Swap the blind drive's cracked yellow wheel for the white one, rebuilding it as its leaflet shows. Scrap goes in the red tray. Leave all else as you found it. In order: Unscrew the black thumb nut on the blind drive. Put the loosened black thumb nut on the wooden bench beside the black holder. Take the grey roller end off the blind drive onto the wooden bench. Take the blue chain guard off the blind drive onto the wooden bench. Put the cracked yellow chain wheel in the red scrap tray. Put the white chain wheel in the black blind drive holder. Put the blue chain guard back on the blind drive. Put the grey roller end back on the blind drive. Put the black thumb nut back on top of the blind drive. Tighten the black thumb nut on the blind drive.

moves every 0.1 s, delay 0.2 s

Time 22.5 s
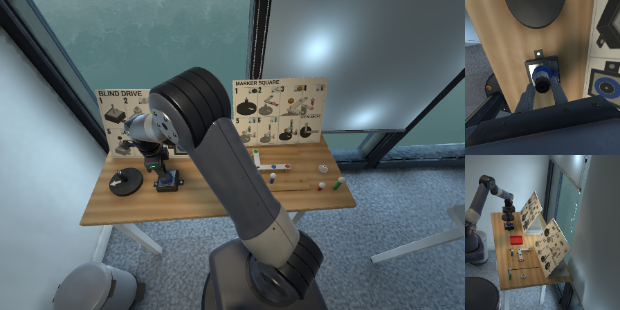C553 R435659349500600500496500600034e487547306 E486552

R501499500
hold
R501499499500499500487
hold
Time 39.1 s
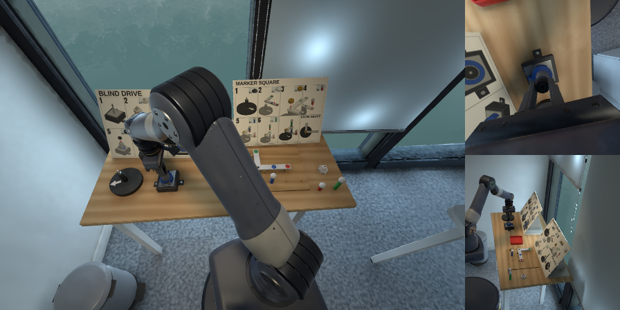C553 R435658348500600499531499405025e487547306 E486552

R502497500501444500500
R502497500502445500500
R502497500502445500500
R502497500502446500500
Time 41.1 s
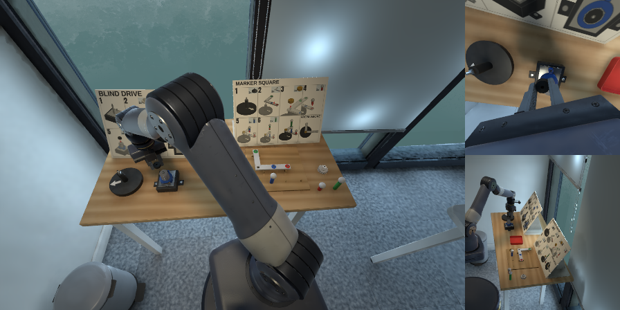C553 R426660356501600500587499550025e481554311 E486552

R479534518500504501500
R488529511501503501500
R495524505
R499518501
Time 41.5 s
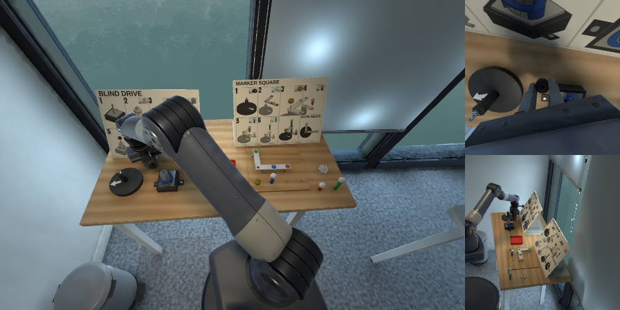C553 R417675364501600500590500544025e472569318 E486552

R501512499
R501506499
hold
hold
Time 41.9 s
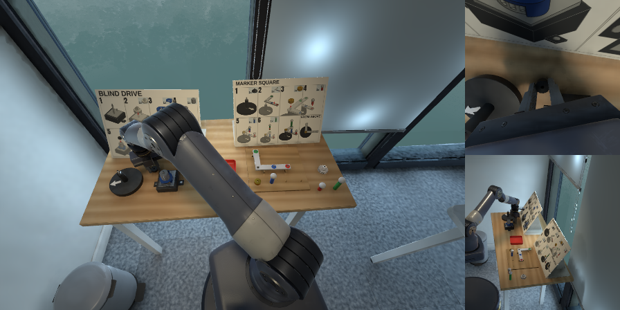C553 R417681364500600500590500544025e471573319 E486552

hold
hold
R501499499500500500517
hold
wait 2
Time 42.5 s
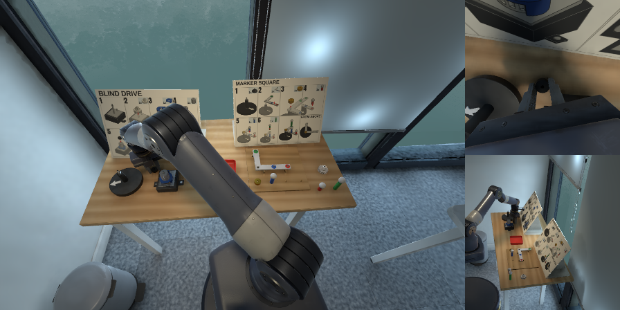C553 R417681364500600500590500544036e471573319 E486552

hold
hold
R501489500
R502478499501501500500
R507468495504503501500
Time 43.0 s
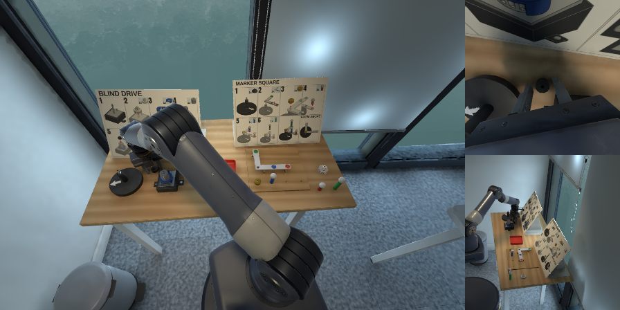C553 R417679364500600500590500544042e471572319 E486552

R512464490508506502503
R517467487512509504500
R519475485514510504500
R520478484515511504500
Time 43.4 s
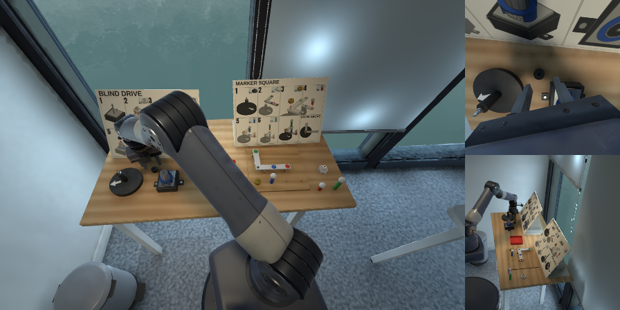C553 R421665361497599512593498536045e478557311 E486552

R520479484515511504503
R520480485514511504500
R519481486513511503500
R516486488511509503500
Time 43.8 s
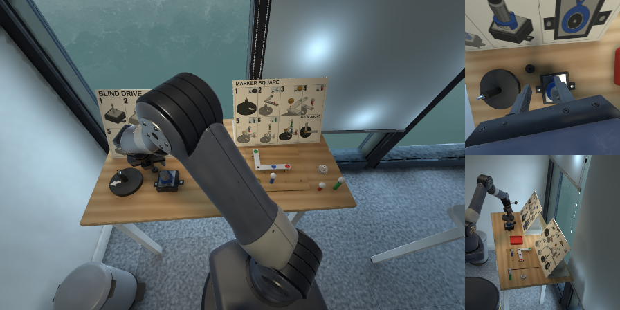C553 R430656354495594534598498520048e486544299 E486552

R513492491509507502500
R509501494505505501500
R505507497502502501500
R503507499501501500500
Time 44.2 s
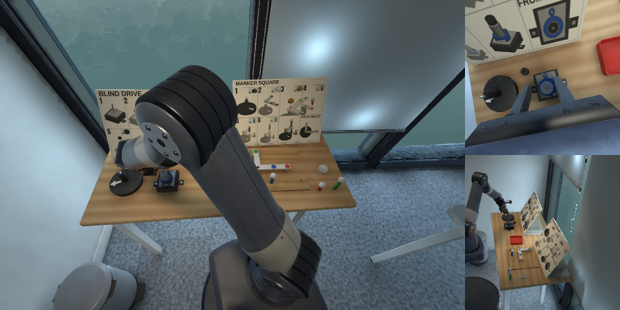C552 R431654355497588547600500508048e484541297 E486552

hold
hold
R501500500
hold
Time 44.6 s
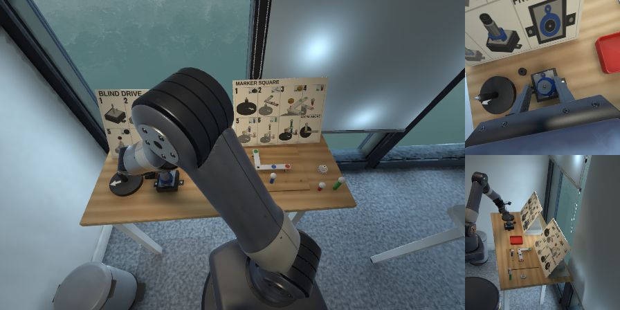C553 R435655350497588548600499508048e488541293 E486552

hold
hold
R501506500
R501513500501500501497
R501518500
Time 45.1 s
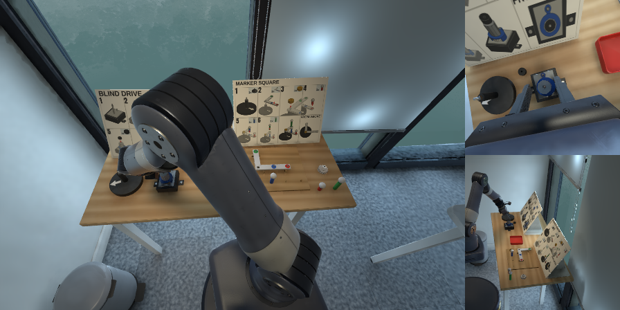C553 R435656350497588548600499508048e487541294 E486552

R501520500
R501517500
R501512500
R501505500
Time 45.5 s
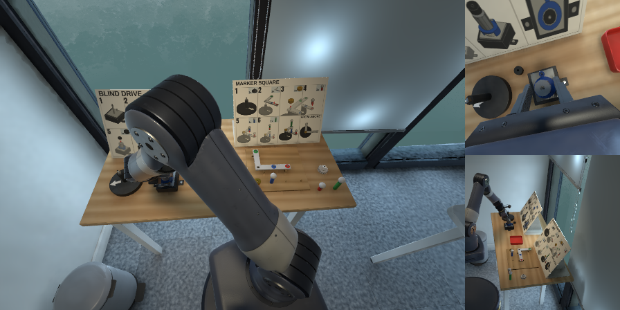C553 R435664350496587549600500508045e483545296 E486552

hold
hold
R501500500500500500480
hold
hold
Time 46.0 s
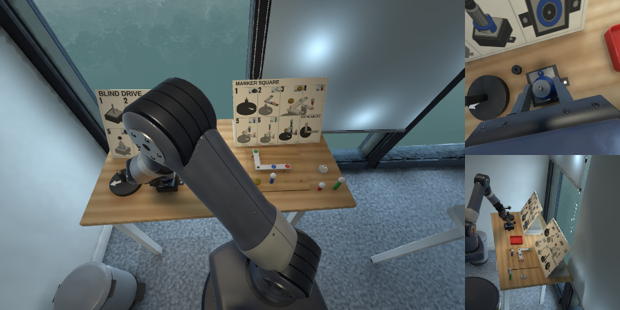C553 R435666350496587549600500508045e482546297 E486552

hold
hold
R502499499500500500493
R502499499500500500504
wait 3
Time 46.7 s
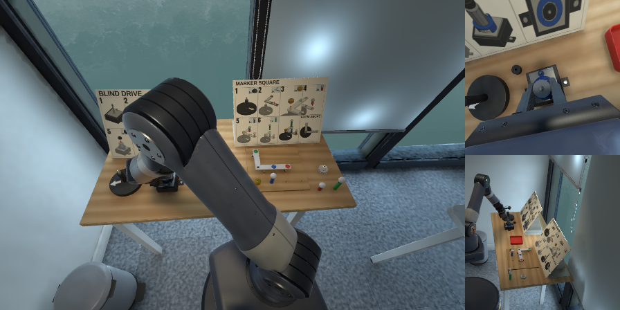C553 R435666350496587549600500508031e482546297 E486552

hold
R502493500
R502486500
R502478499
R502473499
R501471498
R498474497
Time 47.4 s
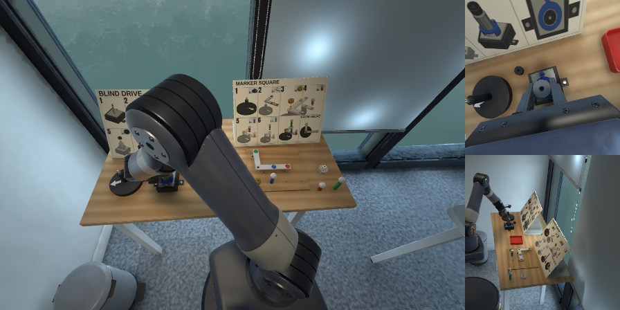C553 R436659350496587549600500508031e487542294 E486552

R493486493500499500500
R487499488500497500500
R480513482500496500500
R475522477500495500500
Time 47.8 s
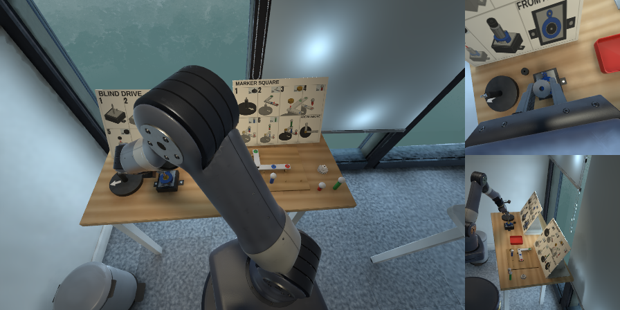C553 R433651348496587549600500509031e488540291 E486552

R472527474500495500500
R471529473500495501500
R474530476500495501500
R481529481499496501500
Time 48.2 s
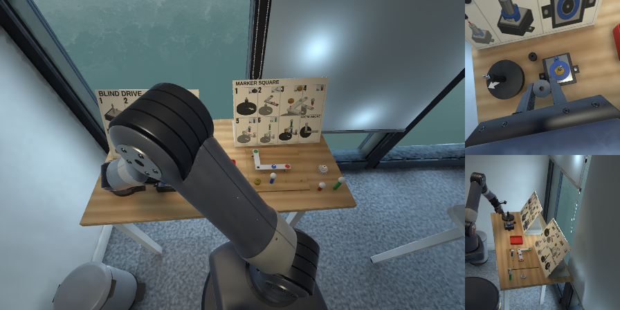C553 R422662338493587548599499516031e477547289 E486552

R489526489499497500500
R495523495
R499517499
R501512500
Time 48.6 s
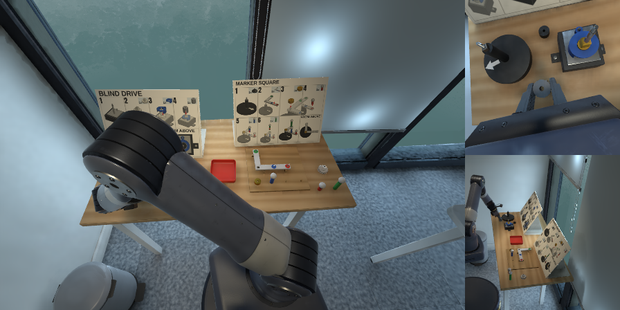C552 R410675336491588547598499520031e464555292 E486552

hold
R501501500
hold
hold
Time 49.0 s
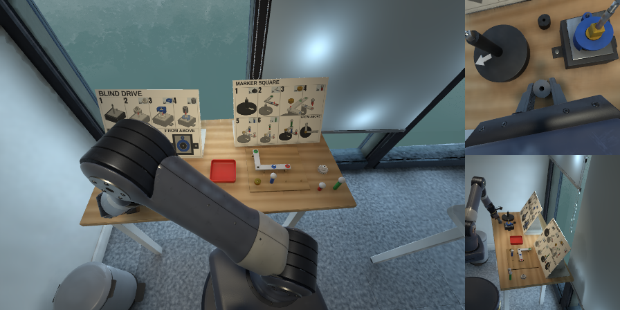C553 R414679331490588547598500522031e467557289 E486552

R501499500500500500515
hold
hold
hold
hold
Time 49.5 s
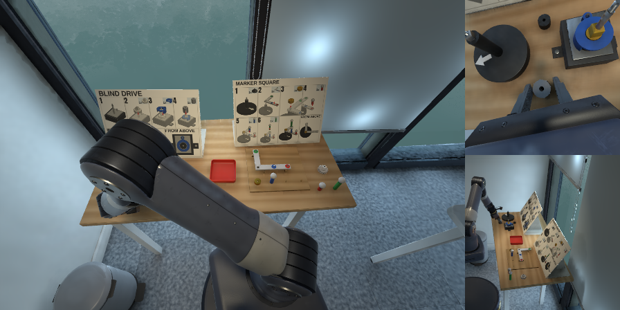C553 R414679331490588547598499522046e467557289 E486552

hold
R501490499
R502479500
R504469502
R509464507500502500508
R519466516500504500500
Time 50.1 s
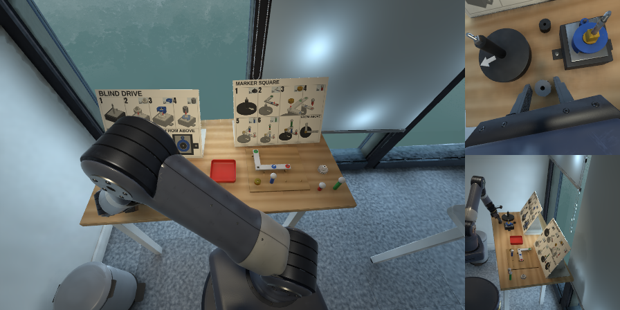C553 R415673331490588547598500522046e471552288 E486552

R529471526500505500515
R535477531500506500500
R535481530500506500504
R529490525501505500500
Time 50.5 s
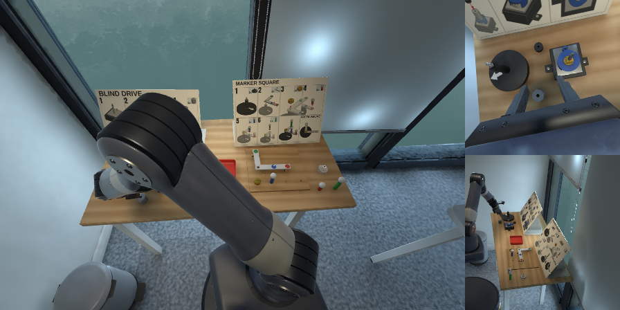C552 R420660344493588548599500515061e478544294 E486552

R522501519501504500500
R514516512
R506527506500501500500
R502529502
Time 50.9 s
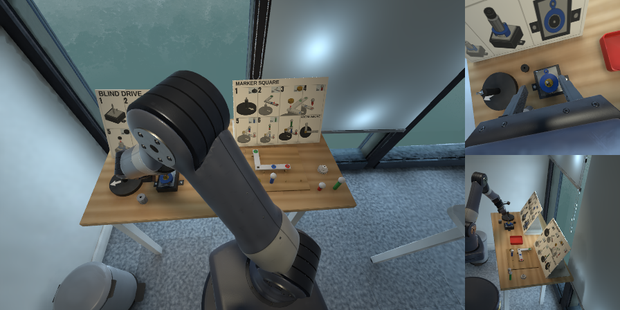C553 R435657350496587548600500509065e486542294 E486552

R501525500
R501519499
R501513499
R501507500
